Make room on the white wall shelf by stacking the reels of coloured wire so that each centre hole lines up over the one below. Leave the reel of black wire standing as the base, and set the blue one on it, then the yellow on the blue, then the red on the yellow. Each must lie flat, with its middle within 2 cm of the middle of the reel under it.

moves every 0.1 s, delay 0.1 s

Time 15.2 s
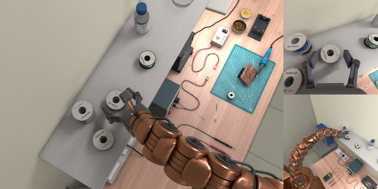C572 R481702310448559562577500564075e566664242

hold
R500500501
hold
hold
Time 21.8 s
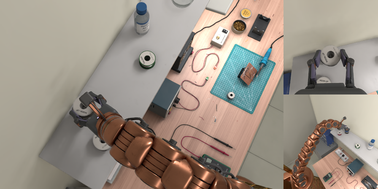C572 R459687301440559554566500575056e546673242

R498505500
R500503500
hold
hold
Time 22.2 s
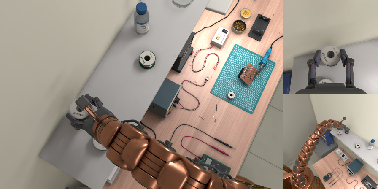C572 R458688301439559553566500575056e546673242

hold
R500502501500500500518
hold
hold
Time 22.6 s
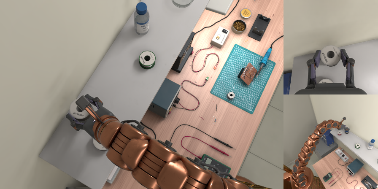C572 R458689301439559553566500575063e546673242

hold
hold
hold
R504499497
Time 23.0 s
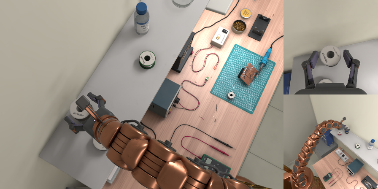C572 R458689301439559553566500575074e546673242

R510498492
R518496485
R523496478
R527498474500500500500
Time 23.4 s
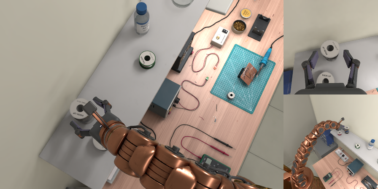C572 R465687295439558554566500575074e556665238

R528504471501500501500e539482484
R526507470
R524511466501499501500
R523511470502500502500
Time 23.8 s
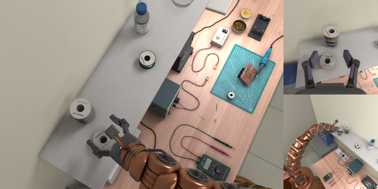C572 R476690282437555555566500575074e573658229

R518511478
R512508485500500501500
R506506491
R503502495
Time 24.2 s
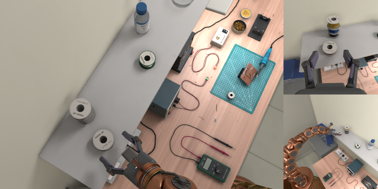C572 R482694275436553556566500575074e580657222

R502499498
hold
hold
hold
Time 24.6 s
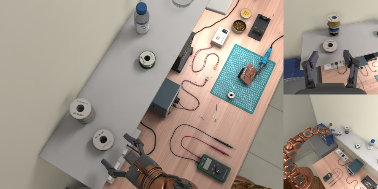C572 R482694274436553556566500575074e580657222

R494504504
R488509508500499500500
R483514513
R483515515
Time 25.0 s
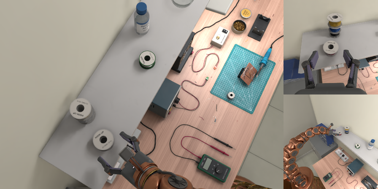C572 R478697277436553555565500576074e576659225

R484515514
R489512510
R494507506
R496504504
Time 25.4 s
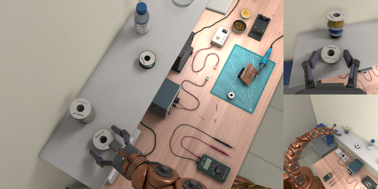C572 R473702282436554555565500576074e570662228

hold
hold
hold
R500500500500500500478
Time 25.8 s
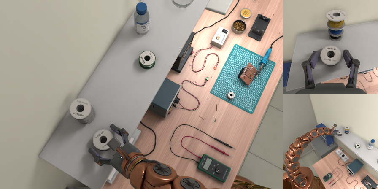C572 R472702282436553555565500576074e569662229

hold
hold
hold
hold
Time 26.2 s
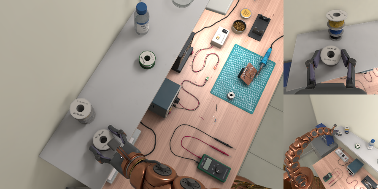C572 R472702282436553555565500576056e569662229

hold
R500496500
R500487501
R499476502
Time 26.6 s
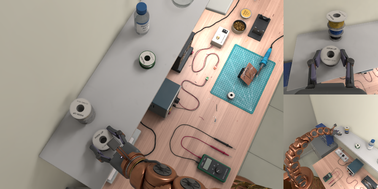C572 R472700282436553555565500576056e570662229

R499467502
R498466501
R499472501
R499481502
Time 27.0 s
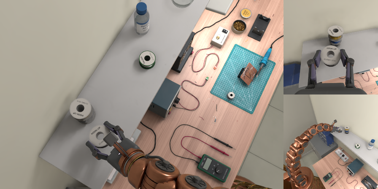C572 R472687283436554555565500576056e569659230

R500488502
R500493501
hold
hold
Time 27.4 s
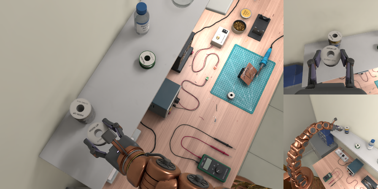C572 R471684283436553555565500576056e568659230

hold
R496494505
R492489511
R485487519
R482489524
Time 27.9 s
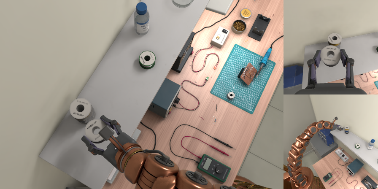C572 R469680286436554555565500576056e563661233

R479491527501501501500e468516514
R480497526e468519516
R482503524e473521518
R487509517
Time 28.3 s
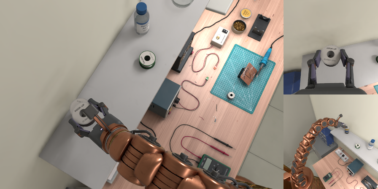C572 R461678297436554555566500575056e549669240

R493510509
R498508503
R500505501
hold
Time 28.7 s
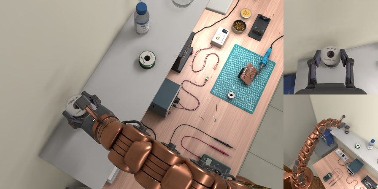C572 R458681301436553556566500575056e548671241

hold
R500503500500500500520
hold
hold
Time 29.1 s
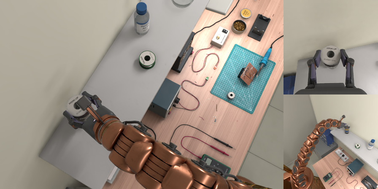C572 R458682301436553556566500575060e548671241

hold
R500500500
hold
R503499498
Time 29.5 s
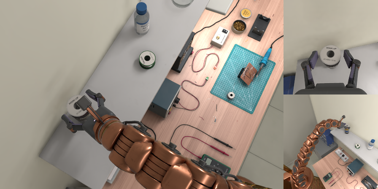C572 R458682301436553556566500575076e548671241

R510498492
R519496484
R528494477
R532492474
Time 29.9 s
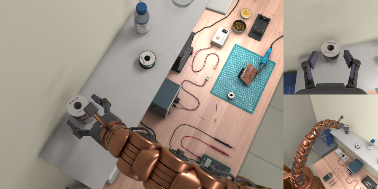C572 R465681294436552556566500575076e559663236

R529493477
R522495481
R514497488
R508497493
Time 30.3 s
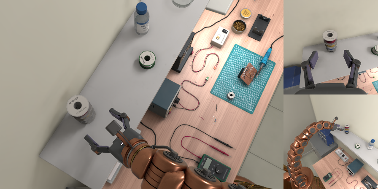C572 R475679286436552556566500575076e570657229

hold
hold
hold
hold
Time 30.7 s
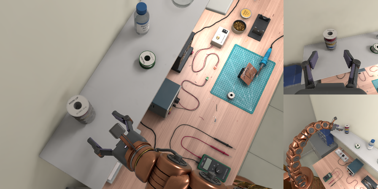C572 R476678285436553556566500575076e571656229

hold
hold
hold
hold
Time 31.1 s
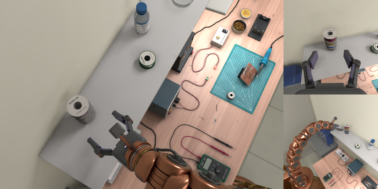C572 R476678285436553556566500575076e571656229

hold
hold
hold
hold
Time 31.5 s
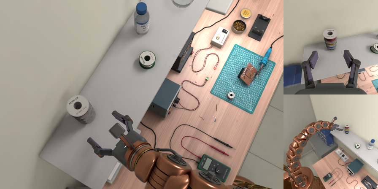C572 R476678285436553556566500575076e571656229

done
